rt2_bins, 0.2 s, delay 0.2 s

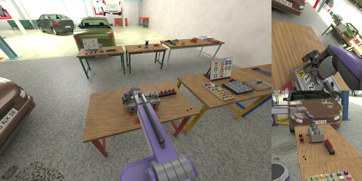R 697 77 187, 0 0 -100, 87 48 0, 10, tips 15 35 122, 24 59 122, 6 60 123, -9 32 78, -19 33 70. Base. Camera 38 151 905, 72 -18 -67, -25 -97 0

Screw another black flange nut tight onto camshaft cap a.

0 128 128 128 128 128 117 255 130 144 122 127 120 126 128 121 124 129 127 125 129 127 125 128 128 128
